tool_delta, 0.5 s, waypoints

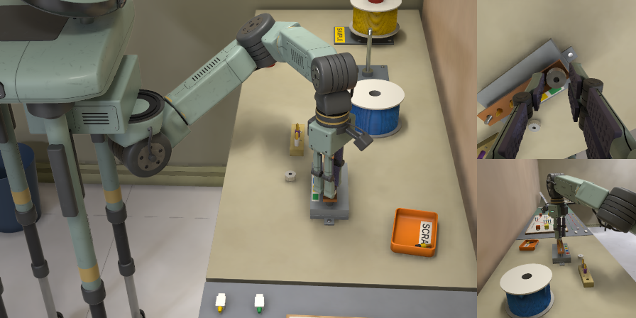R 143 915 1210, 0 100 0, -65 0 -76, 29. Base. Camera 1719, -3 58 82, 100 4 0

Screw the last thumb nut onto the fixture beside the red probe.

R483494492500500445500 B499500500
